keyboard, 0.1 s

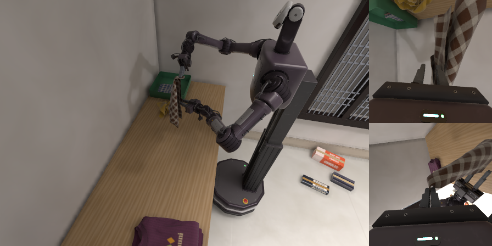R -9 609 1012, -19 48 -85, 26 86 43, 3. L 3 813 1021, -73 17 66, -67 0 -74, 27. Base. Camera 1145, 2 70 71, 100 -2 0

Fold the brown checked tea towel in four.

R> x3 L> x27
